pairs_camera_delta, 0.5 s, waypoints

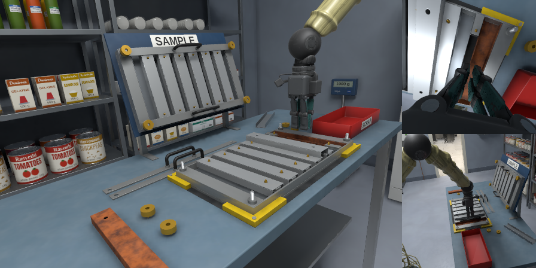R 311 -34 777, 8 96 29, 76 -24 61, 9. Base. Camera 295, -8 -95 -29

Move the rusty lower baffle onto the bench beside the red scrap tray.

position x=+5 y=+46 z=+15 rotation rx=+0.1 ry=+0.1 rz=+0.0 grip=+1 | base forward=+0 left=+0 turn_left=+0.0
